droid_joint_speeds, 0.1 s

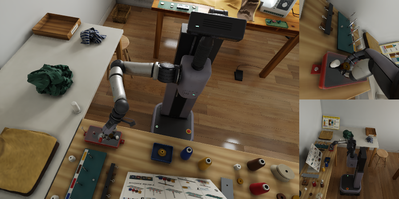R joints 117 96 69 119 -122 -80 64, 434 -405 832, 1 1 -100, 77 -64 0, 16, tips 12 26 104, 20 55 105, 4 54 105, -8 34 51. Torso joints 610. Base. Camera 761 -202 1728, -55 -3 -83, -14 99 6

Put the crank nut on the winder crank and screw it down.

[0.02, 0.13, 0.00, 0.03, -0.03, 0.20, -0.36, 0.82, -0.010, -0.061, 0.010, 0.001, 0.040, 0.010, 0.000, 0.030, 0.010, 0.000, 0.000, 0.000, 0.000, 0.000, 0.000, 0.00]
